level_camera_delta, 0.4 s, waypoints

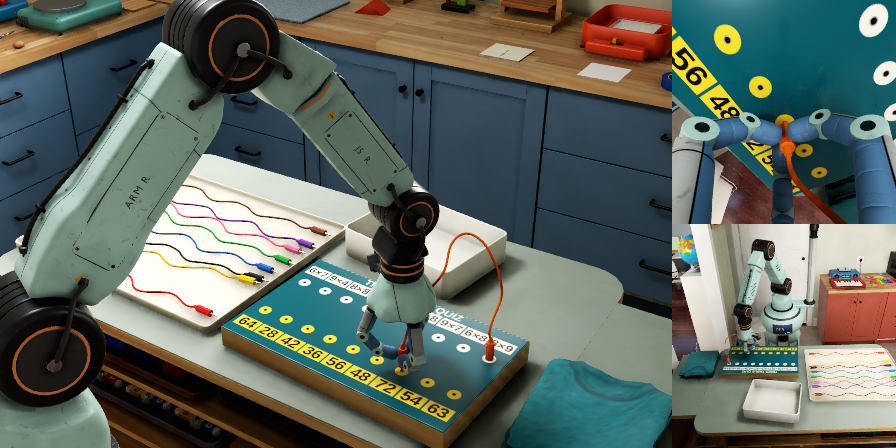R 77 810 1038, 0 100 1, 99 0 -13, 9, tips 0 -11 130, 12 5 130, -13 5 131. Base. Camera 1669, -1 49 87, 100 2 0

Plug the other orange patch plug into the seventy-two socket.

R500500499500500500507t500495503i502503502m499503501 B500500500
